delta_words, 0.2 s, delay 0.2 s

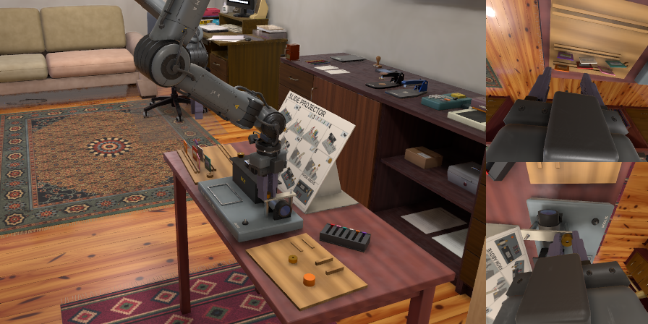R 71 607 1219, 0 100 1, -80 0 -61, 22. L -168 547 1761, 0 100 0, 29 0 -96, 59. Base. Camera 718, 0 39 92, 100 -1 0

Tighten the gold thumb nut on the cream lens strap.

R ccw 20 open 15 L near 1 B500500500
